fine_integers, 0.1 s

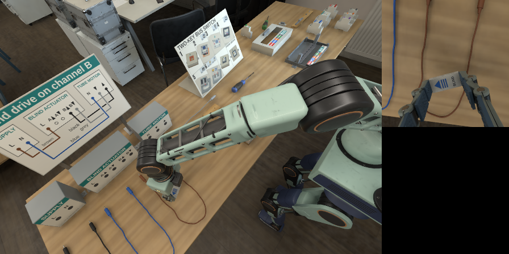R 422 497 88, 0 1 -100, 41 -91 -1, 53. Base. Camera 204 528 743, 45 -34 -83, -72 -68 -12
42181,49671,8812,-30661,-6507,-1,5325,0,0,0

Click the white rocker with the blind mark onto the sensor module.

42076,45466,11887,-31172,-3743,22,4570,9,-3,-1
